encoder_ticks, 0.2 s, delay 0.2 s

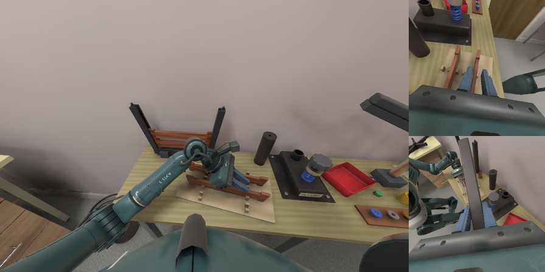R joints -54 62 98 104 -47 106 -48, 238 -468 335, 43 66 -62, 84 -55 0, 25. L joints 36 5 -51 99 -110 78 -43, 340 -150 82, -24 -75 -61, -95 31 0, 21. Torso joints 302. Base. Head -3 41. Camera 114 -5 495, 76 -4 -65, -6 -100 0
1439,2755,3166,3226,1516,3259,1503,25,2456,2103,1472,3180,801,2941,1560,21,302,0,0,2048,2010,2513

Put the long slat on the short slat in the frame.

1439,2755,3166,3226,1516,3259,1503,1,2437,2111,1461,3160,796,2917,1528,21,302,0,0,2048,2010,2513
